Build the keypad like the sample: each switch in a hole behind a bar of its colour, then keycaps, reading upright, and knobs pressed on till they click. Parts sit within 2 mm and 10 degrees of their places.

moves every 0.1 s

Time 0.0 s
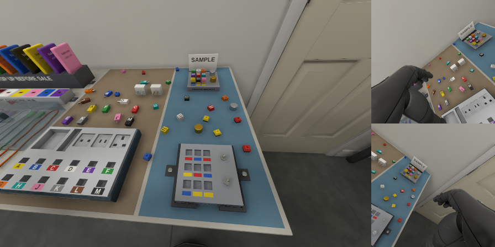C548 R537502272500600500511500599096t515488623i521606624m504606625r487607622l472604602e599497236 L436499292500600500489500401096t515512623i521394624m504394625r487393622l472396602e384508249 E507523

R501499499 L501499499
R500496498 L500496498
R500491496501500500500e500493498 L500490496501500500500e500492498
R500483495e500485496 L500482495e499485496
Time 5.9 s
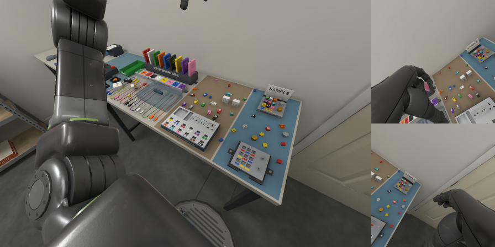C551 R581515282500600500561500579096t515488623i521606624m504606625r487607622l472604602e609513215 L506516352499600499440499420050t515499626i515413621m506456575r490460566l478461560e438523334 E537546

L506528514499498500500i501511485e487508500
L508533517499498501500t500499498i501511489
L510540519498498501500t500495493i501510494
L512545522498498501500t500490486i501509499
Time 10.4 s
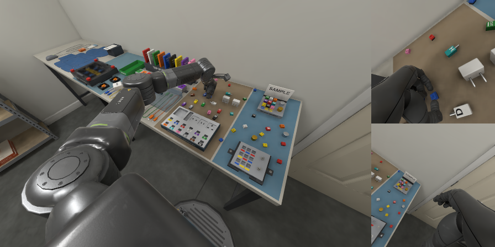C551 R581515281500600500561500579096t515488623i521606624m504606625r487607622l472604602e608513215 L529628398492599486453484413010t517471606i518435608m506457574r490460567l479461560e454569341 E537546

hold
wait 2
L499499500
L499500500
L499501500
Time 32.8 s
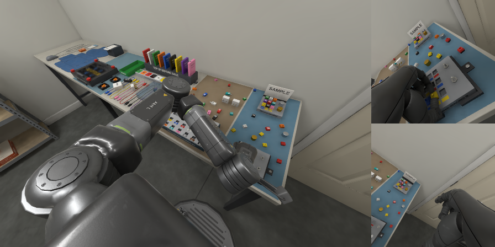C551 R581515282500600500561500579072t515488623i515605624m506544580r490540572l480537570e608513215 L546625294508599511440514421004t518467606i519441608m506456566r490458559l478460554e485571335 E537546

Rm501499495r500500498l500501492
Rr500500498l500500498
Rr500500498
Rr500500498
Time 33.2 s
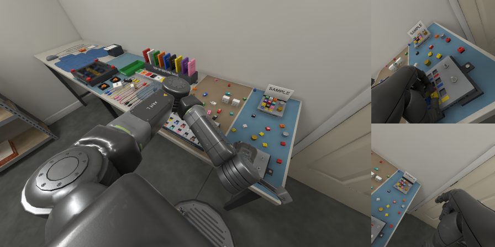C551 R581515282500600500561500579072t515488623i515605624m507543575r490540567l479538560e608513215 L546625294508599511440514421004t518468606i519441608m506456566r490458559l478460554e485571335 E537546

Rr500500498l500501499
hold
Rt500501500i500495501 Lt499499499
R499501500t500506502i500488502 L499499500499500499500i500502499
R499505500t500511501i500483497e502501496 L499499500498500497500t500501500i500499500
R499512501t500514500i500486494e503500491 L499499500498500497500
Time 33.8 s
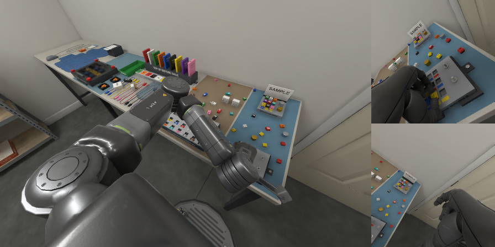C551 R581516282500600500561500579065t515491624i515597625m507543575r490540566l478539560e609514215 L546625294509599510441514421004t518468606i519441608m506456566r490458559l478460554e484572335 E537546

R499517502499500500500t500512498i500488487e504500488 Lt500502500i500498500
R499524503499499501500t500509494i501489486e504500487 L499498499t500504500i499494500m500500502r500500502l500500501
R500530504499499501500t500510488i501489489e505501485 L499496499t500502500m500501505r500500503l500500503
R501537505499499501500t500511484i501490494e507507488 L499493500m500501505r500500504
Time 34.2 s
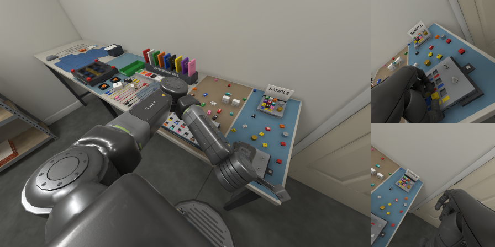C551 R581526283500600499560501580037t516508619i516577609m507543575r490540566l478539560e610514210 L546625294511599509441514421010t518471606i518436608m506456568r490459560l478460555e483572336 E537546

R501543506498499501500t501511487i501491498e510515495 L499488500m500501505l500500503
R500548507498499502500t501511493i501495500e512521500 L492482506498500502500r500500502
R500548507498499502500t501510498i500495500e511521501 L482475514494499504500m500500502r500500502
R500548507t501508500i500499500 L466474525490498507500l500500501
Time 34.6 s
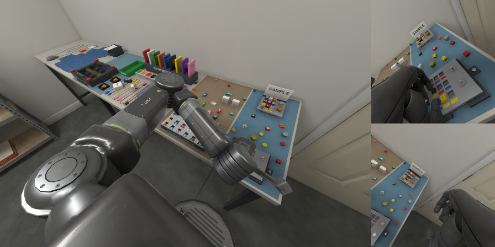C551 R582545286497600496559505581019t517522607i517569608m507543575r490540566l478539560e614521209 L543618297508599506441510420010t518471606i518435608m506457573r490459564l478460558e478567338 E537546

R500548507499499501500t500500499i501498499m500500498r500501498l500500499 L453477534487498509500e426477516
R500548507498499501500t500497500i500497500m500500499r500501500l501500500 L445480540487497510500m500500501r500501501e413477510
R500548507498499501500t500501500 L443483541488497509500e410481500
R500548506498499501500r500500501 L443485541490497508500r500501501l501501501e412487490
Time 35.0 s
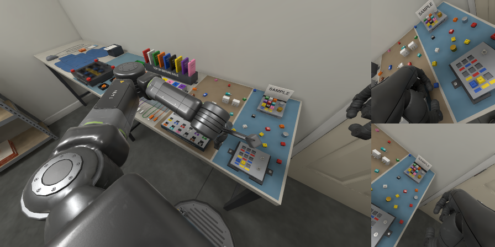C551 R582562288496600494558507581017t517522606i517566607m507543574r490541566l479539559e618529210 L526611309497600491444491418010t518471606i518435608m506457574r490459565l478460558e447559342 E537546

R501549506499499502500t500504500e507530507 L443487541492497506500e415490481
R502549506499499502500 L442487541494496505500r500500501e420493473
R502548506499499501500t500502499i500497499m500500499r500500499l500500499 L442489540497496503500e427496466
R502547506498499501500t501503500i500500501m500500501r500499500l499500500 L441489540
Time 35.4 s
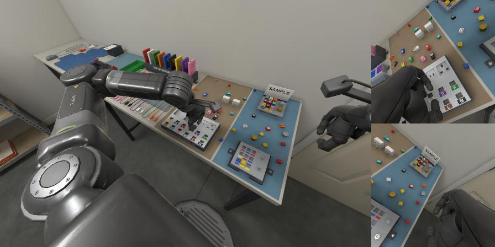C551 R583584291494599491557510582012t517527606i518564608m507543574r490541566l479539560e620540212 L500605327490597480449477417010t518471606i518435608m506457574r490460566l479461559e414556332 E537546

R501548506498499501500t500501499i500499499m499500500r500500499l500500499 L441491539502497500500
R502547506499499501500t500501500i500502500m500500501r500500501l500500501 L441490539504496499500
R502548506499499501500i500501500 L440490540507496498500
R502543505499500501500 L441491538509497497500
